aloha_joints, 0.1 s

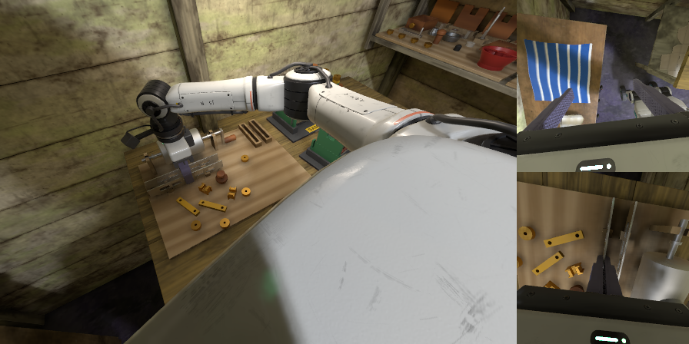R joints 74 31 -82 74 -103 86 -32, 547 -194 28, 0 0 -100, 97 -25 0, 2. L joints -34 128 37 86 121 -89 19, 466 398 295, 0 0 -100, 0 -100 0, 128. Torso joints 383. Base. Head -46 50. Camera 124 -55 528, 45 -46 -77, -72 -70 0
[-0.591, 2.240, 0.652, 1.498, 2.114, -1.560, 0.325, 1.00, 1.292, 0.542, -1.437, 1.300, -1.794, 1.495, -0.567, 0.02, 0.383, 0.000, 0.000, 0.000, -0.802, 0.874]

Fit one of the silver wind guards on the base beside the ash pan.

[-0.590, 2.238, 0.652, 1.500, 2.113, -1.560, 0.325, 1.00, 1.309, 0.548, -1.430, 1.314, -1.784, 1.515, -0.561, 0.00, 0.383, 0.000, 0.000, 0.000, -0.802, 0.874]
